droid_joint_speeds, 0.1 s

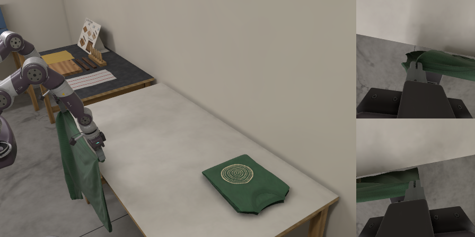R joints 15 35 15 106 0 15 -15, 453 -296 200, 15 -4 -99, -1 -100 4, 3. L joints 14 36 16 105 1 16 -15, 451 290 196, 13 3 -99, 0 -100 -3, 2. Torso joints 827. Base. Camera 91 -1618 1137, 44 75 -50, 84 -54 -6

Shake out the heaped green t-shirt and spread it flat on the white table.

[0.00, -0.02, 0.01, 0.02, 0.01, -0.02, -0.01, 0.98, 0.01, -0.02, 0.01, 0.02, 0.01, -0.02, -0.01, 1.00, 0.000, 0.164, 0.000, 0.00]
